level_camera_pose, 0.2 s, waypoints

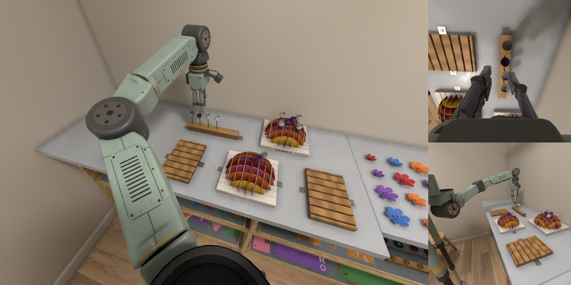R -50 375 595, 2 100 -2, 27 1 96, 33. Base. Camera 515, 0 70 72, 100 0 0
R488594399502600498527501596033 B500500500

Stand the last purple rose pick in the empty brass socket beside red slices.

R484598403501600499530500595033
